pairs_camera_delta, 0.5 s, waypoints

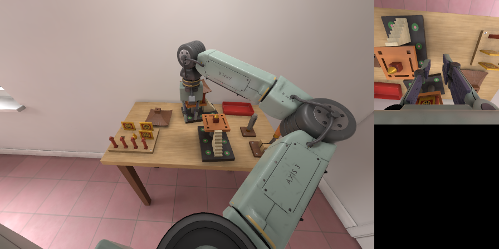R 16 -38 578, 1 73 69, -100 1 0, 28. Base. Camera 547, 0 -73 -68

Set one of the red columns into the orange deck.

position x=-181 y=+64 z=-3 rotation rx=-0.4 ry=+1.8 rz=+2.1 | base forward=+0 left=+0 turn_left=+0.0
